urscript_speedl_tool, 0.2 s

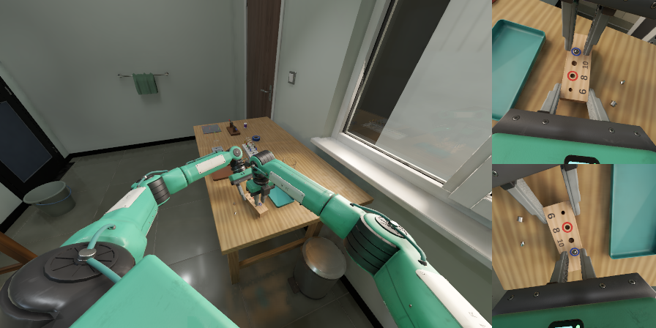R 60 548 483, 0 100 0, 89 0 46, 20. L 13 577 544, 36 74 -56, -85 1 -53, 45. Camera 598, 0 59 81, 100 0 0

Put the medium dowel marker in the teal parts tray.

speedl(in_tool([-0.003, 0.001, 0.017, 0.00, 0.00, 0.00]), a=5) # right
rq_move(208) # right
speedl(in_tool([0.000, 0.000, 0.000, 0.00, 0.00, 0.00]), a=5) # left
rq_move(175) # left
